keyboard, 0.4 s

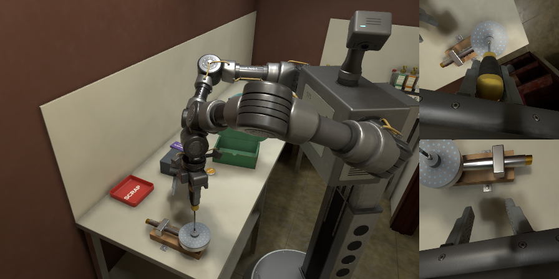R -86 779 845, -15 86 -48, -96 -1 29, 50. L -31 654 697, 0 100 0, 38 0 -93, 29. Base. Camera 908, 1 53 85, 100 -3 0

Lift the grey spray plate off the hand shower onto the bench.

L> d1 e46 x29
